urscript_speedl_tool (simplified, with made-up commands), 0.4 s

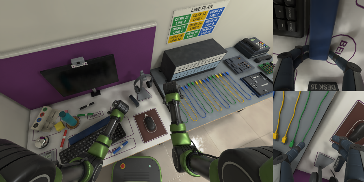R 236 804 449, 1 100 0, -59 1 -81, 72, tips 0 -45 145, 12 44 147, -12 44 147. L -131 922 388, 0 100 -1, -54 0 84, 46, tips 0 33 144, 12 -30 146, -12 -30 146. Base. Head 0 57. Camera 1689, 0 84 54, 100 0 0

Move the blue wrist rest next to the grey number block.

right: speedl(in_tool([0.000, 0.000, 0.000, 0.00, 0.00, 0.00]), a=5)
right: rq_move(107)
right: set_thumb([0.000, 0.000, 0.000])
right: set_index([0.000, 0.000, 0.000])
right: set_middle([0.000, 0.000, 0.000])
left: speedl(in_tool([0.005, 0.140, -0.001, 0.01, -0.02, -0.35]), a=5)
left: rq_move(192)
left: set_thumb([0.000, 0.000, 0.000])
left: set_index([0.000, 0.000, 0.000])
left: set_middle([0.000, 0.000, 0.000])
set_base([0.000, 0.000, 0.000])
set_head([0.00, 0.00])
